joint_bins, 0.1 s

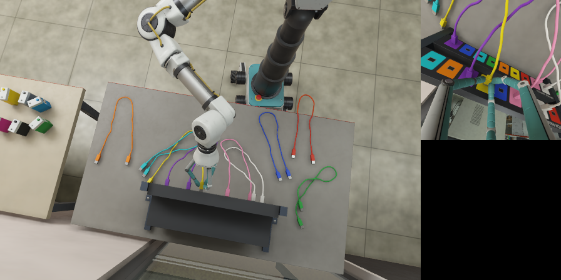R joints 45 59 -60 107 40 -65 -30, 676 -359 184, 56 -4 -83, 17 98 6, 7, tips 0 -20 198, 7 1 198, -2 2 197. Torso joints 543. Base. Camera 713 -331 1218, -20 -1 -98, -3 100 0

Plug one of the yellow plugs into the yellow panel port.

130 126 126 127 125 124 126 8 128 128 128 128 128 128 128 128 128 128 128 128 128
